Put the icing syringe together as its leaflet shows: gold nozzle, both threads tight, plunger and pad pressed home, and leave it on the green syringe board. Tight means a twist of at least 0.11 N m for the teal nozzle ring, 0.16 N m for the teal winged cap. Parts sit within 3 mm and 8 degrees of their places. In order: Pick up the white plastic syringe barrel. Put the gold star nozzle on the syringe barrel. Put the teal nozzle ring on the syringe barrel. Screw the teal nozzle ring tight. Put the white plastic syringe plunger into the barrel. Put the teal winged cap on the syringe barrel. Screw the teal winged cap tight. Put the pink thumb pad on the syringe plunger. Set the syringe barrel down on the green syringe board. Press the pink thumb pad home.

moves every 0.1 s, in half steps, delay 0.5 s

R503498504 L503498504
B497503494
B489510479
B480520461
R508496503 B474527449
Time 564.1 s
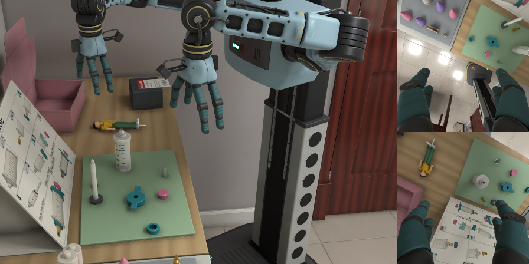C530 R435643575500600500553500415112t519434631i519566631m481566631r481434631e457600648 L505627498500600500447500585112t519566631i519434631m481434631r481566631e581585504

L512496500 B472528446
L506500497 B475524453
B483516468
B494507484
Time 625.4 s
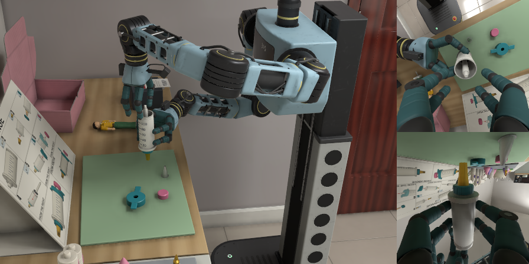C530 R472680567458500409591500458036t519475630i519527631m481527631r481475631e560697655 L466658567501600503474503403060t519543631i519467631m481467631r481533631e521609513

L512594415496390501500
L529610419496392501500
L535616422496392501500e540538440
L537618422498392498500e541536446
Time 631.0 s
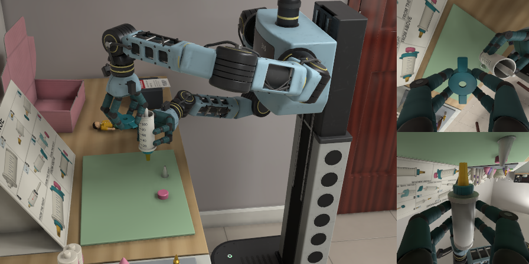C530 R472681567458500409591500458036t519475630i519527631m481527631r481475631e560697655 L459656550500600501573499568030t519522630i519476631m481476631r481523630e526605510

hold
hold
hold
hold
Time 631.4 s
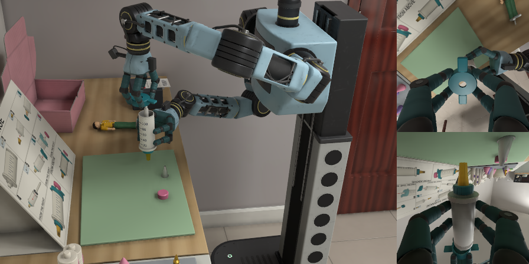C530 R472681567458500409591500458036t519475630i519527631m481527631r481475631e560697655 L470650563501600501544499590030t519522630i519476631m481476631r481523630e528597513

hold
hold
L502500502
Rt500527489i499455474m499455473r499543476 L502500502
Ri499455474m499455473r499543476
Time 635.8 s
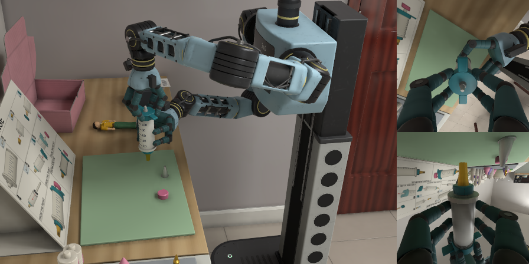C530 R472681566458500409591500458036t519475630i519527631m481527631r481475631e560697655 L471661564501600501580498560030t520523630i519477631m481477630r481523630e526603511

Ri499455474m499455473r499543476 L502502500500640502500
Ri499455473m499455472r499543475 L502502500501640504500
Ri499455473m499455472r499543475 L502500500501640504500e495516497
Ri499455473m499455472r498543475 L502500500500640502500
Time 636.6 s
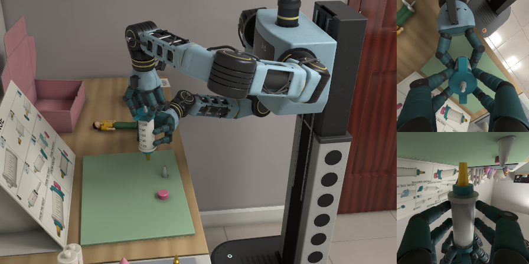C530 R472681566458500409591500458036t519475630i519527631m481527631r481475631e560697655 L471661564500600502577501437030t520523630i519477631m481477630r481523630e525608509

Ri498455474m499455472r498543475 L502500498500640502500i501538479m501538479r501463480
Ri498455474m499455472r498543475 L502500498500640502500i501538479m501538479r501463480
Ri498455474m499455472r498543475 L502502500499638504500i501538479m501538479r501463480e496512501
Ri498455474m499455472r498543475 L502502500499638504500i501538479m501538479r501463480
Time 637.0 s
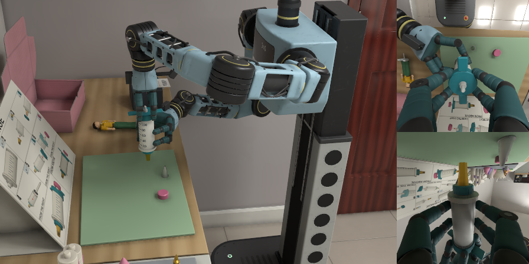C530 R472681566458500409591500458036t519475630i519527631m481527631r481475631e560697655 L471662564500600502498502400030t520523630i519477631m481477630r481523630e524611508

Ri498455474m499455472r498543475 L502502500499640504500i501538479m501538479r501463480
Ri498455474m499455472r498543475 L502500500500640502500i501538479m501538479r501462480e494512503
Ri498455474m499455472r498543475 L500500500500640502500i501538479m501538479r501462480
Ri498455474m498455472r498543475 L500500500500628502500i501538479m501538479r501462479
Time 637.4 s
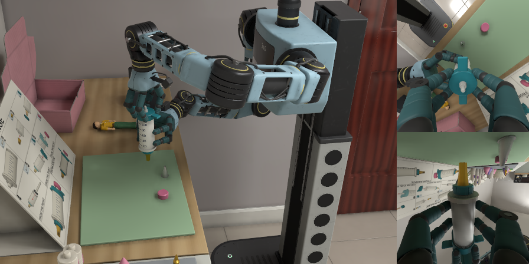C530 R472681566458500409591500458036t519475630i519527631m481527631r481475631e560697655 L471662564501600503434503425030t520523630i519477631m481477630r481523630e524613508

Ri498455474m498455472r498543475 L502502500499606504500i501538479m501538479r501462479e498506500
Ri498455474m498455472r498543475 L502500500499574504500i501538479m501538479r501462479
Ri498455474m498455472r498543475 L502500500498542502500i501538479m501538479r501462479
Ri498455474m498455472r498543475 Li501538479m501538479r501462479
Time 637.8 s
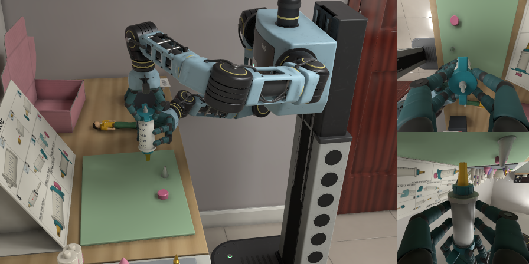C530 R472681566458500409591500458036t519475630i519527631m481527631r481475631e560697655 L471662564501600503400501495030t520523630i519477631m481477630r481523630e523615508

Ri498455474m498455472r498543475 Li501538479m501538479r501462479
Ri498455474m498455472r498543475 Li502538479m502538479r502462479
Ri498455474m498455472r498543475 Li502538479m502538479r502462479
Ri498455474m498455472r498543475 Lt499482494i501530486m501530486r501470486
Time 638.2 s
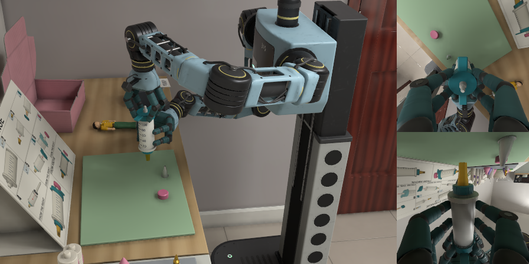C530 R472681566458500409591500458036t519475630i519527631m481527631r481475631e560697655 L471662564501600502413500550030t520523630i519477631m481477630r481523630e523617508

Ri498455474m498455472r498543475 Lt500494499i500511497m500511497r500489497
Ri498455474m498455472r498543475 L502496498t500501500i500499500m500499500r500501500
Ri498455474m498455472r498543475 L502484498t500503500i500497500m500497500r500503500
Ri498455474m498455472r498543475 L502474500t500504500i500495500m500495500r500504500
Ri498455474m498455472r498543475 L502466500t499505500i500494500m500494500r500505500
Ri498455474m498455472r498543475 L502468502500496500500t499505500m500494500r500504500
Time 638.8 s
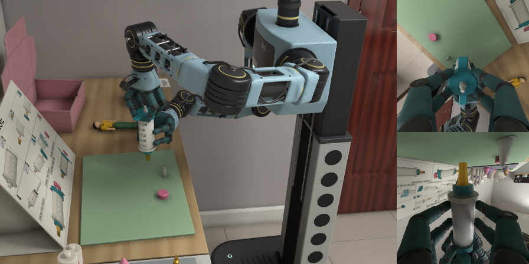C530 R472681566458500409591500458036t519475630i519527631m481526631r481475631e560697655 L471662564501600502416500554030t520523630i519477631m481477630r481524630e523617508

Ri498455474m498455472r498543475 L502478502500472500500t499503500i500497500m500497500
Ri498455474m498455473r498543475 L502488502498442498500i500499500r500501500e501488504
Ri498455474m498455473r498543475 L500496502498404498500e501488504
Ri498455474m498455473r498543475 L500498502497378496500
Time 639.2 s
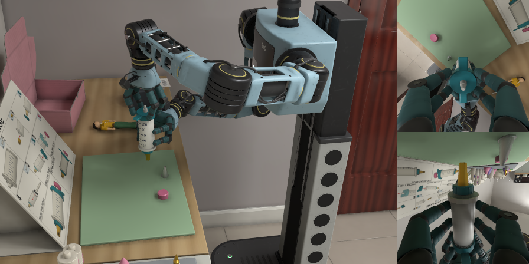C530 R472681567458500409591500458036t519475630i519527631m481526631r481475631e560697655 L471659564501600502416500554040t520528631i519472631m481471630r481529631e523615508

Ri498455474m498455472r498543475 L502498502497360496500e503484504
Ri498455474m498455472r498543475 L502498502497354496500
Ri498455474m498455473r498543475 L502498502497352496500
Ri498455474m498455473r498543475 L502500502497352496500e504486501
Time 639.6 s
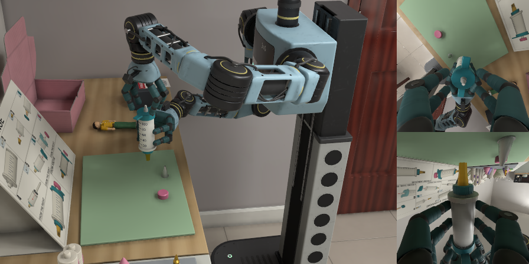C530 R472681567458500409591500458036t519475630i519527631m481526631r481475631e560697655 L471656564501600502404501529046t519531631i519469631m481469630r481531631e523614509

Ri498455474m498455473r498543475 L502500502497352496500
Ri498455474m498455472r498543475 L502498502497352496500
Ri498455474m498455472r498543475 L502498502498352498500e504484501
Ri498455474m498455473r498543475 L502498502498352498500
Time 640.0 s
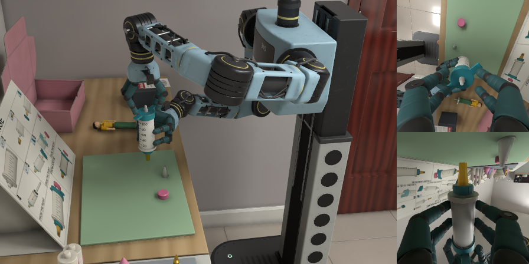C530 R472681567458500409591500458036t519475630i519527631m481526631r481475631e560697655 L471656564502600502414503450046t519531631i519469631m481469630r481531631e524611509

Ri498455474m498455473r498543475 L502498502497352496500e507480503
Ri498455474m498455472r498543475 L502500502499352496500
Ri498455474m498455472r498543475 L502498502499352496500
Ri498455474m498455473r498543475 L502498502498358498500e507482503
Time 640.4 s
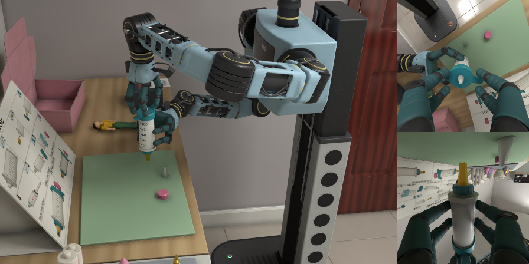C530 R472681567458500409591500458036t519475630i519527631m481526631r481475631e560697655 L471656564502600502471503404046t519531631i519469631m481469630r481531631e524610509

Ri498455474m498455473r498543475 L502498502498384498500
Ri498455474m498455472r498543475 L502498502498420498500
Ri498455474m498455472r498543475 L502502502500456500500
Ri498455474m498455473r498543475 L502506502
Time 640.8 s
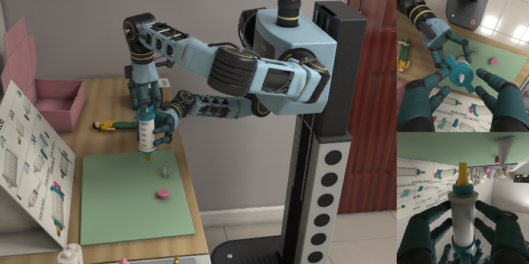C530 R472681567458500409591500458036t519475630i519527631m481526631r481475631e560697655 L471656564502600503553501415046t519531631i519469631m481469630r481531631e525607510

Ri498455474m498455473r498543475 L502518502
Ri498455474m498455473r498543475 L502528502
Ri498455474m498455472r498543475 L502528502
Ri498455474m498455472r498543475 L502522502500500500500
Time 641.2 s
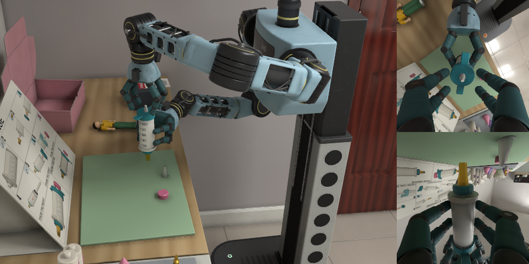C530 R472681567458500409591500458036t519475630i519527631m481526631r481475631e560697655 L471656564501600503593500463046t519531631i519469631m481469630r481531631e526604510

Ri498455474m498455473r498543475 L502512502
Ri498455474m498455473r498543475
Ri498455474m498455473r498543475
Ri498455474m498455473r498543475
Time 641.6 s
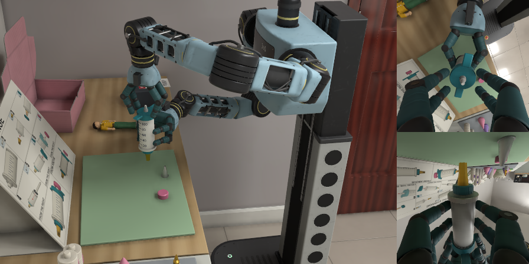C530 R472681567458500409591500458036t519475630i519527631m481526631r481475631e560697655 L471659564501600503595500468046t519531631i519469631m481469630r481531631e526605510

Ri498455474m498455473r498543475
Ri498455474m498455473r498543475
Ri498455474m498455473r498543475 Lt500489500i500512500m500511500r500489500
Ri498455474m498455473r498543475
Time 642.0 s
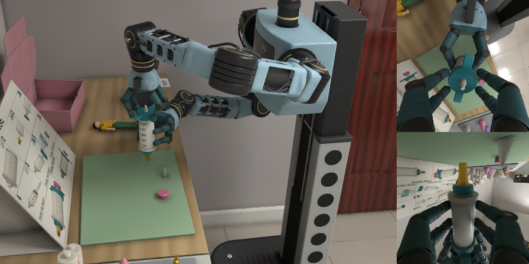C530 R472681567458500409591500458036t519475630i519527631m481526631r481475631e560697655 L471662564501600503595500468046t519531631i519469631m481469630r481531631e526606509

Ri498455474m498455473r498543475 L502500502500502500500t500492500i500505500m500511500r500488500
Ri498455474m498455473r498543475 Lt500495499i500509498m500504499r500495499
Ri498455474m498455473r498543475 L502500502500516500500t500485494i500525491m500518493r500483493
Ri498455474m498455473r498543475 L502500502500538500500t500478491i500536484m500528487r500474487e498500502
Ri498455474m498455473r498543475 L502500502500568502500t500480493i500533487m500525490r500477490
Ri498455474m498455473r498543475 L502498502500598502500i500532487m500523491
Ri498455474m498455473r498543475 L502498502501616504500t499480493i500534486m500525490r500477490e494514499
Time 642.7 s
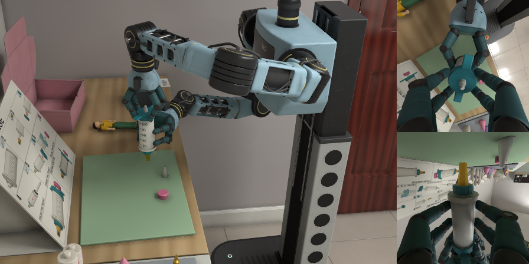C530 R472681567458500409591500458036t519475630i519527631m481526631r481475631e560697655 L471662564501600503594500467039t519527632i519471632m481476631r481522631e526606509

Ri498455474m498455473r498543475 L502500502500626502500t499477491i500537483m500528487r500473487
Ri498455474m498455473r498543475 L502500502500630502500t499474490i500541480m500532485r500470485e494512501
Ri498455474m498455473r498543475 L502500500500630502500t499473489i500542478m500533483r500469483
Ri498455474m498455473r498543475 L504500501502630502500
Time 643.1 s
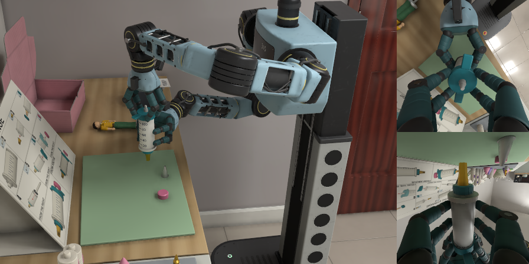C530 R472681567458500409591500458036t519475630i519527631m481526631r481475631e560697655 L471662564501600503579501439036t519525630i519473631m481479630r481520630e525607509

Ri498455474m498455473r498543475 L504500499500630502500e498512498
Ri498455474m498455472r498543475 L504500499501632504500
Ri498455474m498455472r498543475 L504498499501632504500
Ri498455474m498455472r498543475 L504498499501630504500e496510501
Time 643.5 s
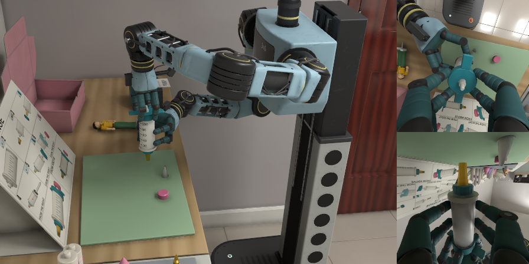C530 R472681566458500409591501458036t519475630i519527631m481527631r481475631e560697655 L471662564502600503527502404036t519525630i519473631m481479630r481519630e525609509

Ri498455474m498455472r498543475 L504500499501630504500
Ri498455474m498455472r498543475 L504500499499630504500
Ri498455474m498454472r498543475 L504500497499630504500e496510501
Ri498455474m498455472r498543475 L502500498499630504500
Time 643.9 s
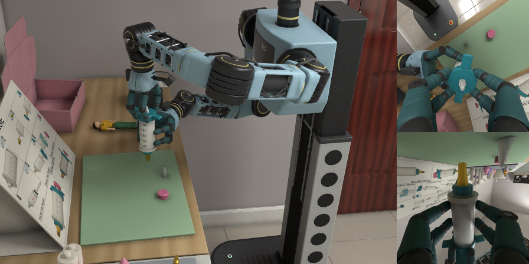C530 R472681566458500409591501458036t519475630i519527631m481527631r481475631e560697655 L471662564502600503453504412036t519525630i519473631m481479630r481519629e524611509

Ri498455474m498455472r498543475 L502498498501630504500
Ri498455474m498455472r498543475 L502498498501620504500e498508500
Ri498455474m498455472r498543475 L502498498501600504500
Ri498455474m498455472r498543475 L502498498498570502500
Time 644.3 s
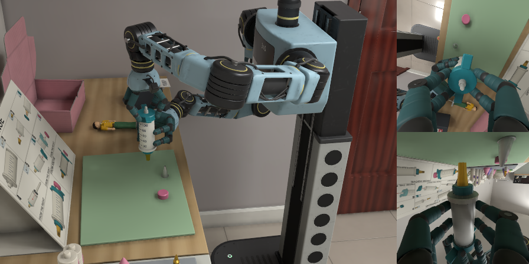C530 R472681566458500409591501458036t519475630i519526631m481527631r481475631e560697655 L471662564502600503405503467036t519525630i519473631m481479630r481519629e523614508

Ri498455474m498455472r498543475 L502498498498538502500t499474489r501470484
Ri498455474m498455472r498543475
Ri498455474m498455472r498543475
Ri498455474m498455472r498543475
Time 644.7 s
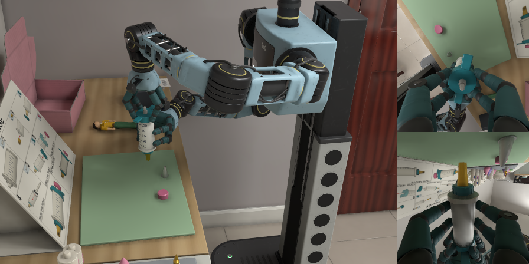C530 R472681566458501409591501458036t519475630i519526631m481527631r481475631e560696654 L471662564502600503408501538036t519525630i519473631m481479630r481519629e523616508

Ri498455474m498455472r498543475
Ri498455474m498455472r498543475 Lt499480493i501534486m501526489r501477490
Ri498455474m498455472r498543475 L500496498t500493498i500512497m500509497r500492497
Ri498455474m498455472r498543475 L500492498t500501500i500499500m500499500r500501500
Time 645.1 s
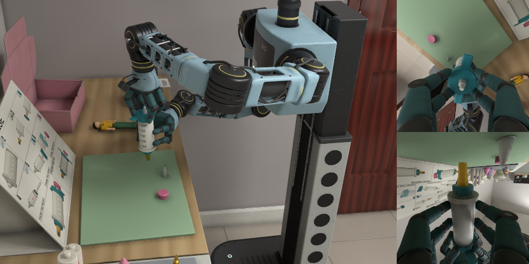C530 R472681566458501409591500458036t519475630i519526631m481526631r481475631e560697654 L471662564502600503419500559036t519525630i519473631m481479630r481519629e523616508

Ri498455474m498455472r498543475 L500482498t500503500i500497500m500497500r500503500
Ri498455474m498455472r498543475 L500472500t500504500i500495500m500496500r500503500
Ri498455474m498455472r498543475 L500466500m500497500
Ri498455474m498455472r498543475 L502468500498494500500t500501500i500499500m500498500
Ri498455474m498455472r498543475 L502478502500472500500
Ri498455474m498455473r498543475 L502488502498442498500m500496501r500504501e501486504
Ri498455474m498455473r498543475 L502496502498406498500t499501501m500496501r500505501e503482504
Ri498455474m498455473r498543475 L502498502497380496500m500496501r500506501
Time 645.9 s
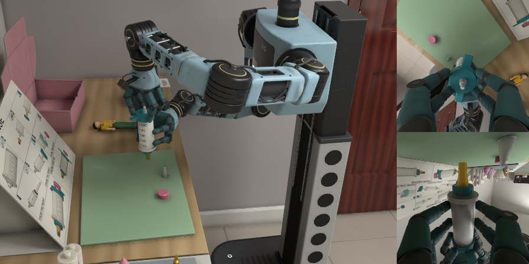C530 R472681566458501409591500458036t519475630i519526631m481526631r481475631e560697654 L471660564501600502419500559043t519529630i519470631m481475630r481524630e523616508

Ri498455474m498455473r498543475 L502498502497364496500
Ri498455474m498455473r498543475 L502498502497358496500
Ri498455474m498455473r498543475 L502498502497356496500m500499500e503486504
Ri498455474m498455473r498543475 L502500502497356496500
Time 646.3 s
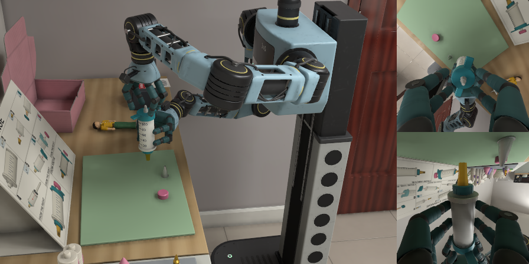C530 R472681567458500409591500458036t519475630i519526631m481526631r481475631e560697655 L471656564501600502409500542045t519530630i519469631m481473630r481526630e523613509

Ri498455474m498455473r498543475 L502498502497356496500
Ri498455474m498455473r498543475 L502498502497356496500e503484504
Ri498455474m498455473r498543475 L502498502497356496500
Ri498455474m498455473r498543475 L502498502497356496500e505480503
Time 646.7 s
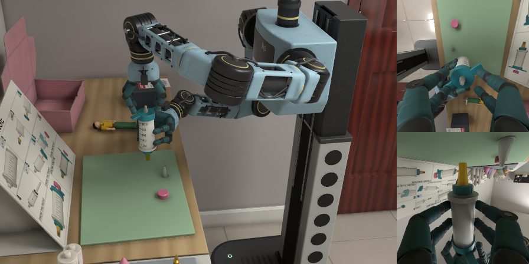C530 R472681567458500409591500458036t519475630i519526631m481526631r481475631e560697655 L471656564502600502403502477046t519531631i519469631m481470631r481530631e524612509

Ri498455474m498455473r498543475 L502500502497356496500
Ri498455474m498455473r498543475 L502498502497356496500
Ri498455474m498455473r498543475 L502498502497354496500e507482503
Ri498455474m498455473r498543475 L502498502497354496500
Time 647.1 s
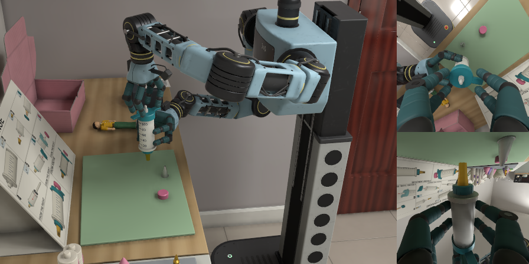C530 R472681567458500409591500458036t519475630i519526631m481526631r481475631e560697655 L471656564502600502461503408046t518531631i519469631m481469631r481531631e524608510

Ri498455474m498455473r498543475 L502498502498356498500e507476505
Ri498455474m498455473r498543475 L502498502498356498500
Ri498455474m498455473r498543475 L502498502497356496500
Ri498455474m498455473r498543475 L502498502497356496500e507478507
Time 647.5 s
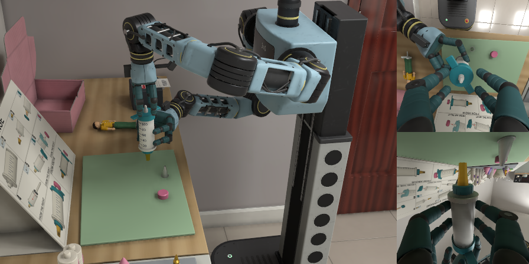C530 R472681567458500409591500458036t519475630i519526631m481526631r481475631e560697655 L471656564503600503532502405046t518531631i519469631m481469631r481531631e525606510

Ri498455474m498455473r498543475 L502500502497356496500
Ri498455474m498455473r498543475 L502498502497356496500
Ri498455474m498455473r498543475 L502498502498356498500e508474511
Ri498455475m498455473r498543475 L502498502498356498500
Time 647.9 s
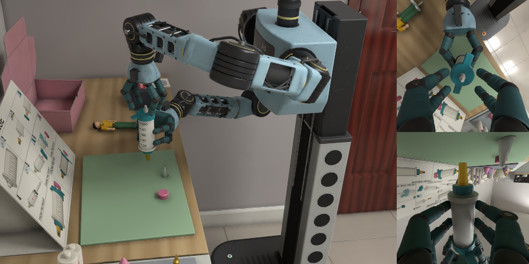C530 R472681567458500409591500458036t519475630i519526631m481526631r481475631e560697655 L471656564502600503592500460046t518531631i519469631m481469631r481531631e526603510

Ri498455475m498455473r498543475 L502500502497356496500
Ri498455474m498455473r498543475 L502498502497354496500e506474515
Ri498455474m498455473r498543475 L502498502497354496500
Ri498455474m498455473r498543475 L502498502497360496500e509470519
